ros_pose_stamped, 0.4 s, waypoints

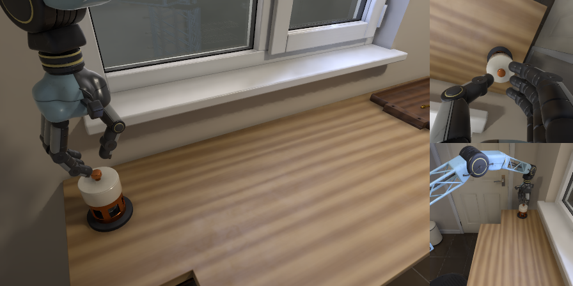R 945 -214 184, 2 3 -100, 60 80 4, 31, tips 0 -27 176, 30 22 178, 0 27 179, -30 22 178. Base. Camera 625 139 522, 16 -78 -60, -98 -20 1
pose: {position: {x: 0.9452, y: -0.2137, z: 0.1841}, orientation: {x: 0.318, y: 0.948, z: 0.019, w: 0.002}}
gripper: {position: 0.0308}
thumb: {thumb_x: 0.0000, thumb_y: -0.0272, thumb_z: 0.1758}
index: {index_x: 0.0303, index_y: 0.0220, index_z: 0.1775}
middle: {middle_x: 0.0000, middle_y: 0.0269, middle_z: 0.1785}
ring: {ring_x: -0.0303, ring_y: 0.0217, ring_z: 0.1777}
base: {forward: 0.0000, left: 0.0000, turn_left: 0.000}

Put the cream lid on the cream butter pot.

pose: {position: {x: 0.9145, y: -0.1910, z: 0.2330}, orientation: {x: 0.318, y: 0.948, z: 0.005, w: -0.003}}
gripper: {position: 0.0642}
thumb: {thumb_x: 0.0000, thumb_y: -0.0458, thumb_z: 0.1759}
index: {index_x: 0.0303, index_y: 0.0423, index_z: 0.1779}
middle: {middle_x: 0.0000, middle_y: 0.0445, middle_z: 0.1784}
ring: {ring_x: -0.0303, ring_y: 0.0424, ring_z: 0.1781}
